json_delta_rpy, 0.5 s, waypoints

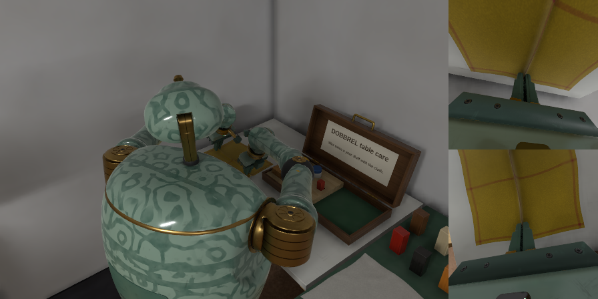R 568 170 16, 13 40 -91, 94 -34 -1, 2. L 648 371 16, 13 37 -92, -94 34 1, 3. Base. Camera -436 -487 923, 66 50 -56, 56 -82 -7

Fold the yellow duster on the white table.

{"right": {"position": {"x": 1.6, "y": 1.7, "z": 53.3}, "rotation": {"roll": -0.2, "pitch": 0.1, "yaw": 0.0}, "grip": 0.00}, "left": {"position": {"x": -0.2, "y": -1.4, "z": 55.9}, "rotation": {"roll": 0.0, "pitch": 0.1, "yaw": 0.0}, "grip": 0.05}, "base": {"forward": 0.0, "left": 0.1, "turn_left": 0.0}}
